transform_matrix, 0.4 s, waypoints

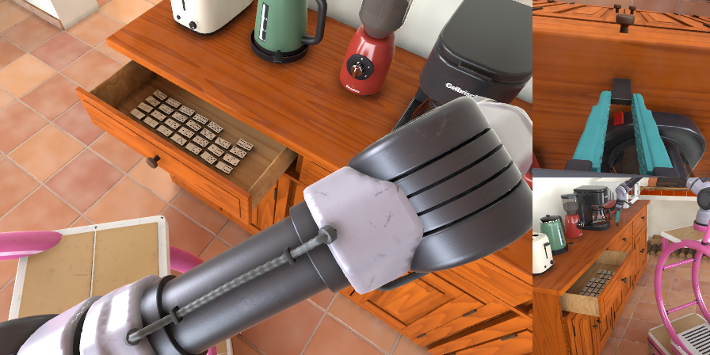R 909 205 216, 15 14 -98, -71 71 0, 24. Camera 442 -150 912, 12 52 -84, 98 -18 3
matrix: -0.693 -0.706 0.149 0.909 -0.691 0.709 0.144 0.205 -0.208 -0.003 -0.978 0.216; gripper: 0.024

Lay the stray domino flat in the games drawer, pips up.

matrix: -0.673 -0.705 0.225 0.906 -0.670 0.709 0.219 0.200 -0.314 -0.003 -0.949 0.216; gripper: 0.023
